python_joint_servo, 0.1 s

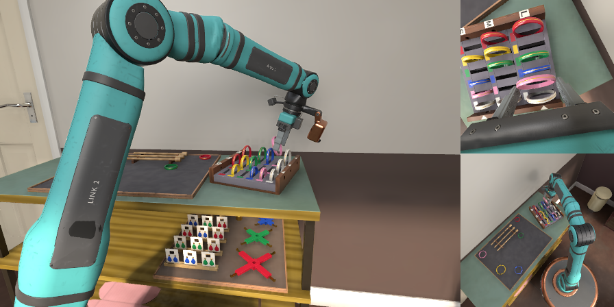R joints 57 17 88 16 82 64, 512 -589 97, 17 25 -95, 82 -57 -1, 73. Camera -341 -292 314, 95 -13 -27, -14 -99 -3
arm.servo_j([1.001, 0.304, 1.531, 0.287, 1.434, 1.123])
arm.gripper.move(0.073)

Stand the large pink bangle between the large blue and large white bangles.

arm.servo_j([1.012, 0.316, 1.555, 0.312, 1.403, 1.111])
arm.gripper.move(0.071)
